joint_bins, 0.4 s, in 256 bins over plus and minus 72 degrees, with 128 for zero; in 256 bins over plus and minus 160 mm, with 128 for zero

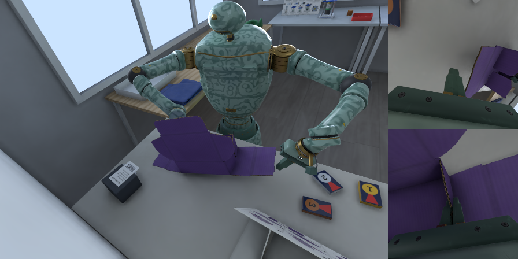R joints 111 37 -122 113 63 -53 114, 561 -119 805, 49 24 -84, 3 -97 -26, 2. L joints 92 62 -85 89 136 -85 48, 544 293 857, 1 -50 -87, 1 -87 50, 0. Torso joints 220. Base. Camera 1076 256 1508, -66 -38 -65, -37 91 -15

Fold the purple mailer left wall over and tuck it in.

128 128 128 128 128 128 128 0 123 127 135 128 143 134 120 116 128 128 128 128
